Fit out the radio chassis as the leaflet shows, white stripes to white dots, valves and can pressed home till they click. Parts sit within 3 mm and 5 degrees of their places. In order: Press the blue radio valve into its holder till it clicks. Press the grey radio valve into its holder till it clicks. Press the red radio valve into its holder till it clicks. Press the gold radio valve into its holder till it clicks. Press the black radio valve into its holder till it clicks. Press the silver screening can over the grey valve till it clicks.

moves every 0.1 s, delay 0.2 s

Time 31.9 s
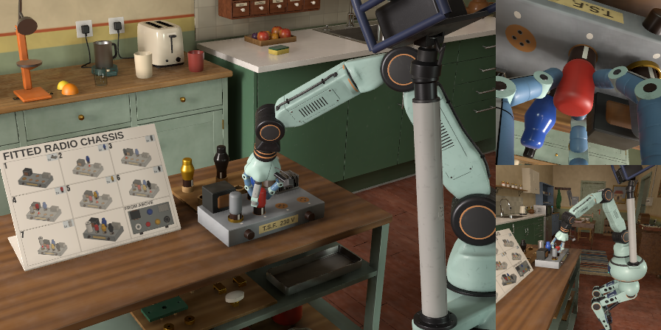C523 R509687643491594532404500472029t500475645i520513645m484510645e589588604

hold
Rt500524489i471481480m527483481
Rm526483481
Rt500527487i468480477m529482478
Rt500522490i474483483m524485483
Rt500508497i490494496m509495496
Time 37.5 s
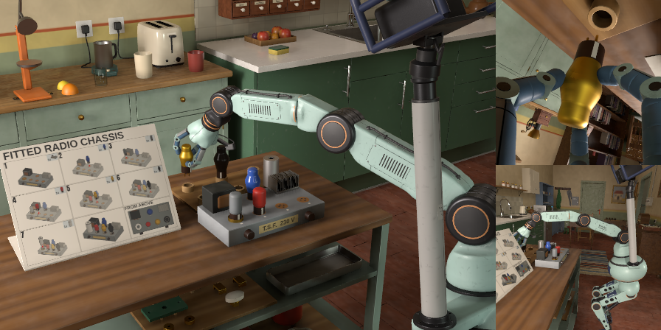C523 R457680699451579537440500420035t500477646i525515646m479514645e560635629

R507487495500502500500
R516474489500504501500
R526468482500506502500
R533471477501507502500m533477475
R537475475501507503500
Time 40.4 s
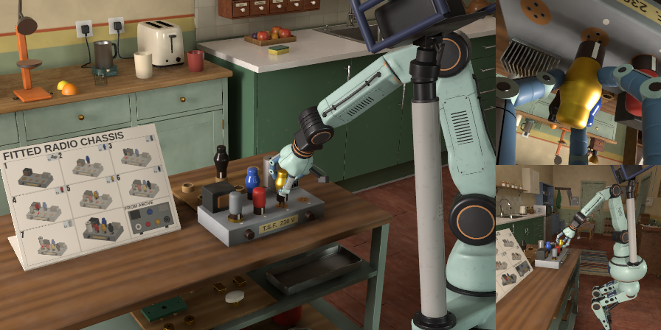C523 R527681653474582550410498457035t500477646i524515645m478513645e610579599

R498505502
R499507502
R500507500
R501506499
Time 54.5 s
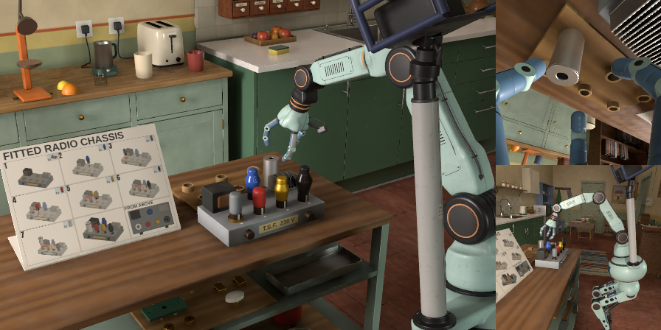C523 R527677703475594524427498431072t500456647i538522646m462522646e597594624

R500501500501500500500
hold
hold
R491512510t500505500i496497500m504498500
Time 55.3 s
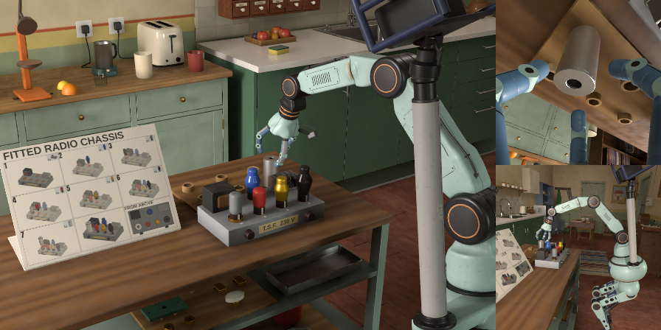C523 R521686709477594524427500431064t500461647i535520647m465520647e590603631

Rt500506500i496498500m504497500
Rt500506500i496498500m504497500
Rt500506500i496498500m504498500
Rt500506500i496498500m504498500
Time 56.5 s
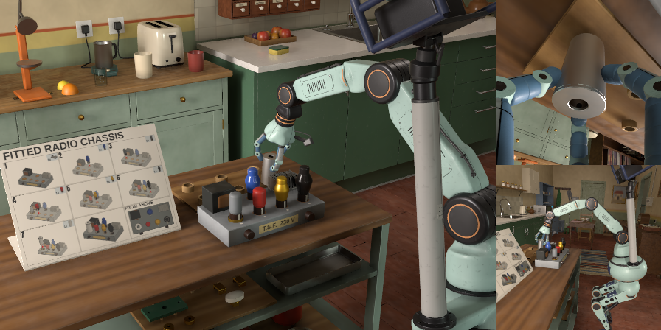C523 R520687710476594525427500431042t500473646i528517646m476515645e589604632

R500479500
R500487500
R500495500
hold
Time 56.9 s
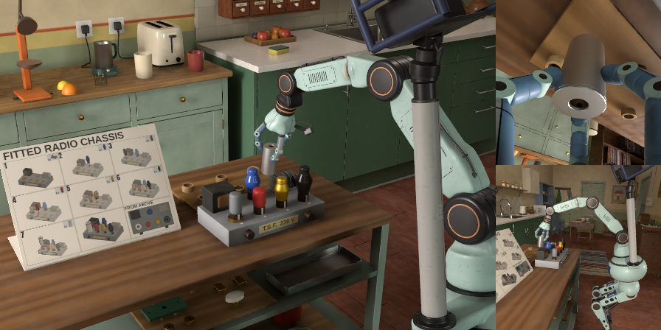C523 R520679710476594525427500431042t500473646i528517646m476515645e591602631

hold
R499484497500498501500
R497468491501496501500
R494461480503495503500
R491463471505495506500
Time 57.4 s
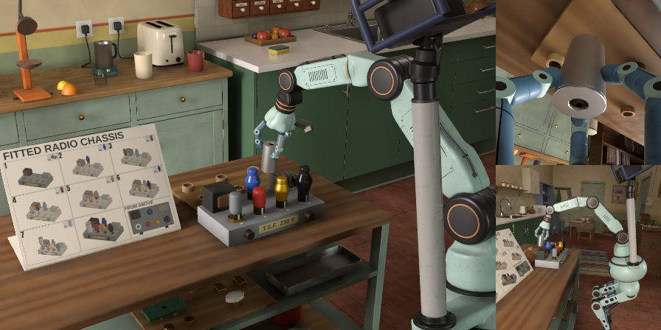C523 R520674709475594525429500430042t500473646i528517646m476515645e592600629

R488469462506495508500
R486475456506494508500
R485482453506494506500t500531483m533479479
R485487452505494504500
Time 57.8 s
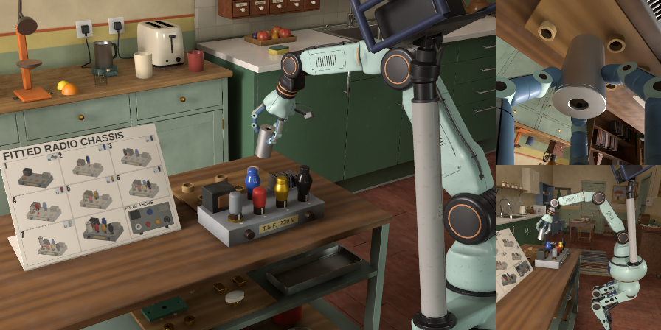C523 R515660696465589530435499424042t500473646i528517646m476515645e599588616

R484491451502494502500
R483493450499494498500
R482497450496494494500
R482499452495495492500
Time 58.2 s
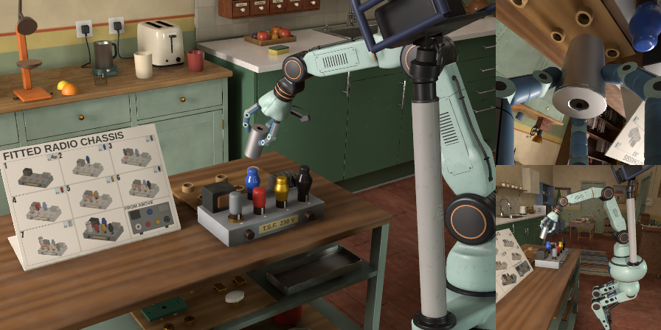C523 R508655675458585531441501419042t500474646i528517646m476515645e604583606

R482501451493495489500
R482502452492494488500
R481505452492494489500
R483508454493494491500
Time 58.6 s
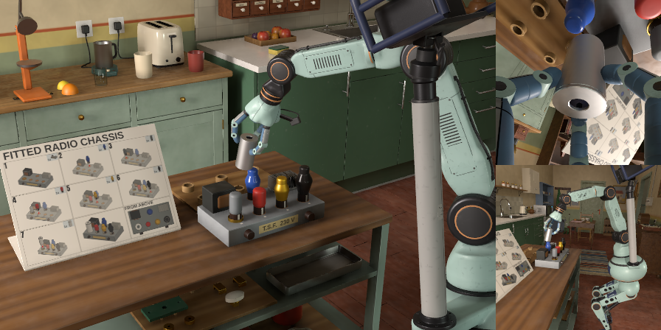C523 R501654653468592522448502415042t500474646i528517646m476515645e598585604

R486510462495495493500
R490510472497496496500
R495507485i463476475m533479480
hold
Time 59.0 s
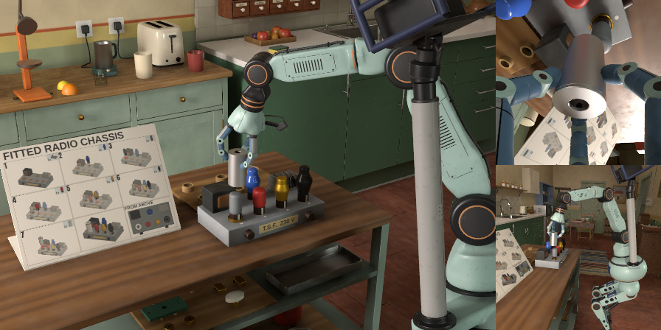C523 R495658635479597512455501411042t500474646i528517646m476515645e590588602

R500500500
hold
R500500500499500500500
R502501502
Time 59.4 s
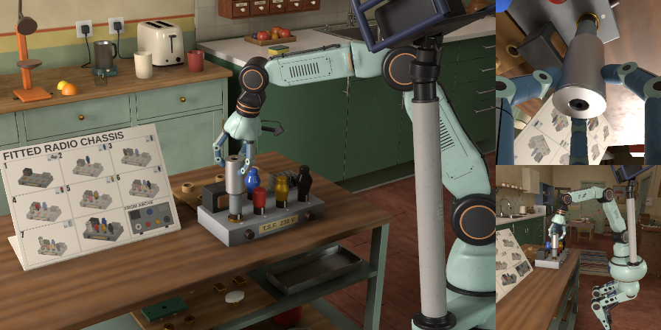C523 R494659632479597511456501410042t500474646i528517646m476515645e590588602

R503503504499500501500
R503510504
R501517502
R500520500
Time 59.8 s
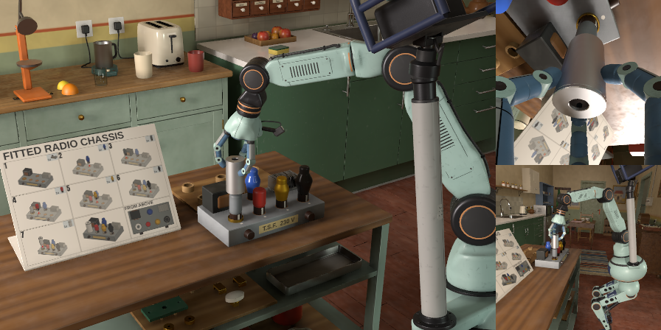C523 R495660633478597510456499410042t500474646i528517646m476515645e590588603

R500520499
R500521500
R500521500
R500520500
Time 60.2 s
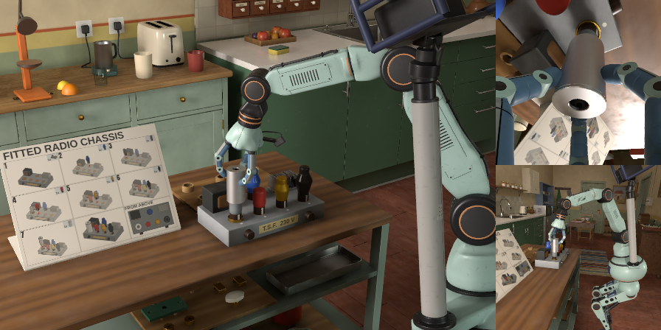C523 R495669633478597510456499410042t500474646i528517646m476515645e589589604

R501519500
R501511500
R500504500
hold
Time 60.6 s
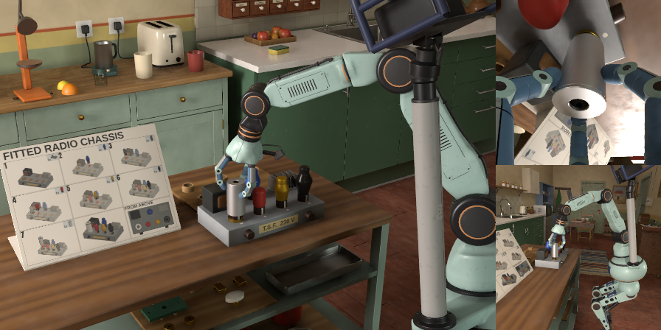C523 R495677633478597510456499410042t500474646i528517646m476515645e587590604

hold
R499500500
R498500500
R498501500i463475475m532480481
R499503500
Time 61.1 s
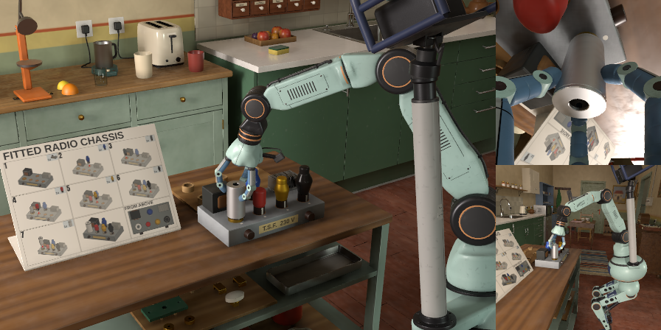C523 R494678633478597510456499410042t500474646i528517646m476515645e587590604

hold
hold
hold
R501501500
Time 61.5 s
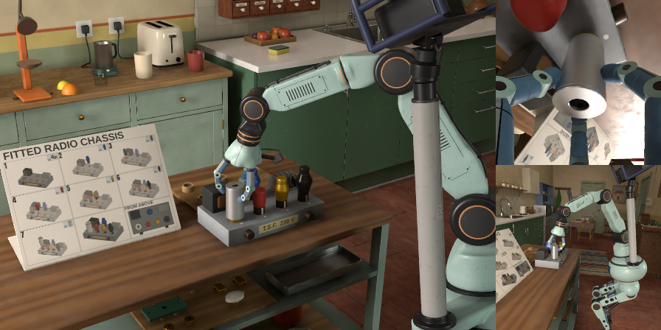C523 R494678633478597510456499410042t500474646i528516646m476515645e586590604

R502503500500500501500
R500504500
R499505500
R499506500
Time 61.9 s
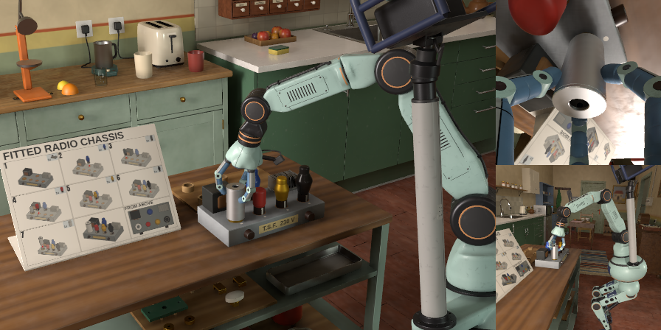C523 R494679633477597510456499410042t500474646i528516646m476515645e587590605

R500505500
R501503500
hold
hold
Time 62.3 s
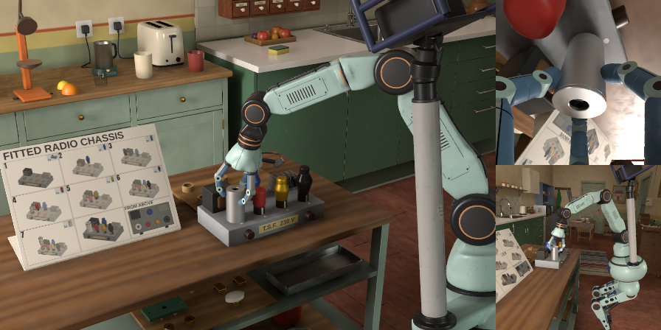C523 R494681633477597510456499410042t500474646i528516646m476515645e586591605

R500506500
R499510500
R499514500
R499517500t500530484i462478476m534479477
R498517500
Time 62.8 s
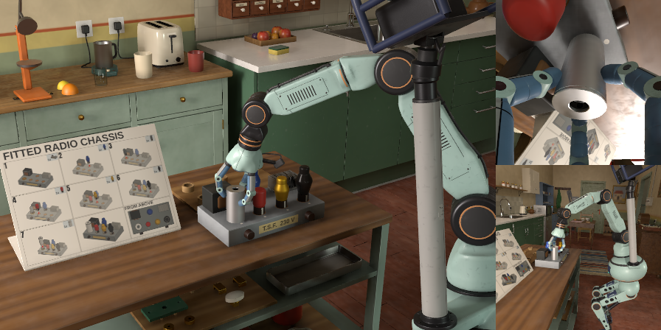C523 R494682633477597510456499410042t500474645i528517645m476515645e586591605

R498514500i464478478
R498507500
R499500500
R499497500
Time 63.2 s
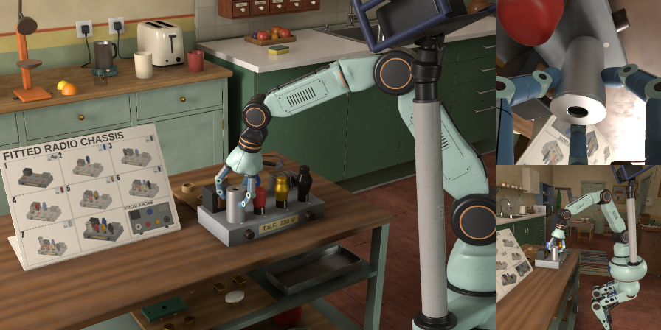C523 R495683633477597509457499410042t500473645i525518644m475514645e586591605

R499494500
hold
hold
Rt500524489i472482485m527484485
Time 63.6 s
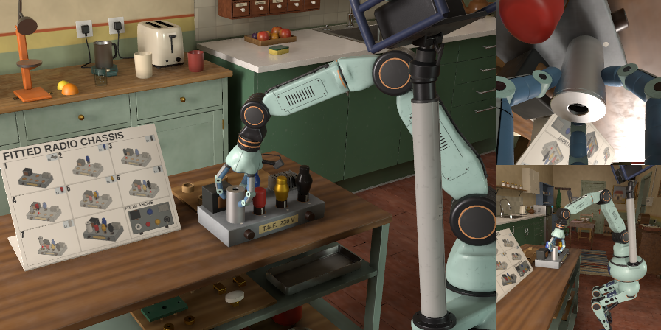C523 R494682633478597509456499410042t500473646i526518645m475514645e586591605

R499496500501500501500t500509497i489493497m510494496
Rt500499500i501500500m499500500
Rt500497500i502501500m497502500
Rt500496500i503502500m496502500
R501497500t500481499i514508500m485509500
R501487500501500502500t500481500i517508500m486508501
